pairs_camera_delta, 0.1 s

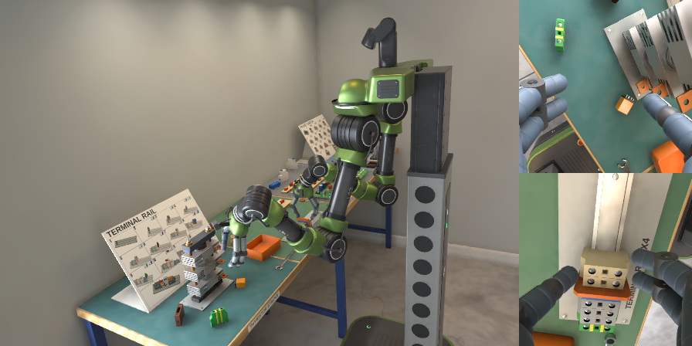R 201 184 1675, 12 95 30, 94 -1 -33, 48, tips 0 -34 145, 12 31 147, -12 32 147. L -93 251 1178, -24 90 36, -45 -44 78, 68, tips 0 43 146, 12 -42 147, -12 -42 147. Base. Camera 779, -10 -95 -31

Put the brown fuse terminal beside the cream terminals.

R: position x=-21 y=-41 z=+9 rotation rx=-0.7 ry=+6.4 rz=+3.8 grip=-11 thumb thumb_x=+0 thumb_y=+6 thumb_z=+0 index index_x=+0 index_y=-5 index_z=+0 middle middle_x=+0 middle_y=-5 middle_z=+0 | L: position x=-43 y=-59 z=-38 rotation rx=+2.8 ry=-1.8 rz=+2.4 grip=+1 thumb thumb_x=+0 thumb_y=+0 thumb_z=+0 index index_x=+0 index_y=+0 index_z=+0 middle middle_x=+0 middle_y=+0 middle_z=+0 | base forward=+0 left=+0 turn_left=+0.0
